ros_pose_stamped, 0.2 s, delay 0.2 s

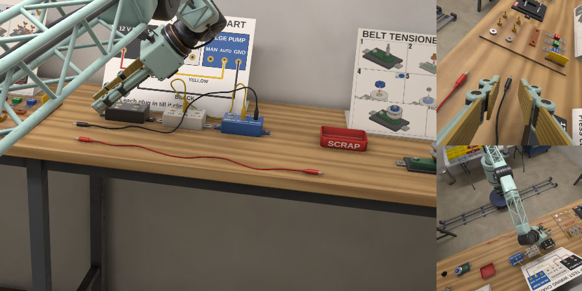R 1102 147 80, -6 73 -68, 96 23 16, 36. Camera -377 -323 586, 92 10 -37, 14 -99 7
pose: {position: {x: 1.1016, y: 0.1470, z: 0.0801}, orientation: {x: -0.541, y: -0.740, z: -0.303, w: 0.263}}
gripper: {position: 0.0358}

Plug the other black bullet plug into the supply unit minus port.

pose: {position: {x: 1.1023, y: 0.1652, z: 0.0516}, orientation: {x: -0.601, y: -0.632, z: -0.347, w: 0.345}}
